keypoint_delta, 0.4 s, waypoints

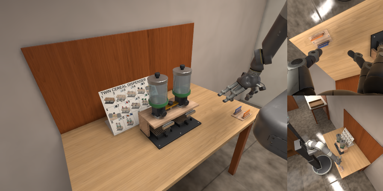R 571 512 812, -11 98 16, -99 -9 -12, 81, tips 0 -53 176, 30 124 157, 0 51 178, -30 125 157. Base. Camera 678, -4 48 88, 100 8 0

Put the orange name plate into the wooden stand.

R556585551482489555505507465t500499500i500500500r500499500 B500500500
